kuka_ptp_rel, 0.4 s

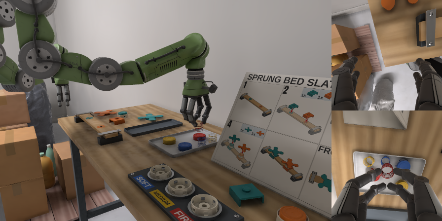R joints 26 -1 62 47 127 139 -74, 499 -404 94, 1 0 -100, -99 10 -1, 25, tips 19 -19 146, 18 23 146, -18 9 143, -18 -9 143. L joints 32 -26 66 77 112 158 142, 379 379 88, 0 0 -100, -47 -89 0, 126, tips 18 74 147, 18 -74 147, -18 -74 147, -18 74 147. Torso joints 710. Base. Camera -193 -935 347, 69 68 -24, 69 -72 -3

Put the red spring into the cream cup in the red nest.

R: PTP_REL {A1 11.53, A2 -9.98, A3 7.99, A4 2.33, A5 -0.11, A6 0.66, A7 -16.28}
R: GRIP(10.7)
